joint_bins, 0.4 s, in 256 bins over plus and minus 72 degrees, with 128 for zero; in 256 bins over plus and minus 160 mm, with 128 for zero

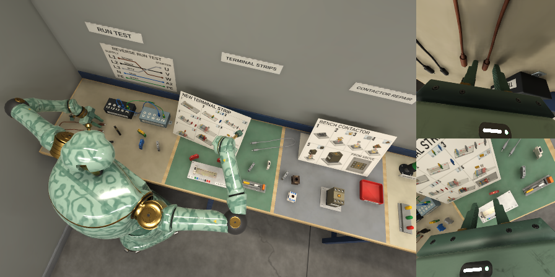R joints 109 65 -92 112 -119 93 -160, 489 -293 314, 36 13 -93, 3 -99 -13, 34. L joints 44 96 -91 100 -53 36 -106, 280 476 20, 24 -43 -87, 86 50 -1, 33. Torso joints 394. Base. Camera 44 -457 1415, 36 21 -91, 58 -82 4

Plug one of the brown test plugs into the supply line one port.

128 127 128 128 128 128 128 79 128 126 127 126 130 128 126 78 128 128 128 128
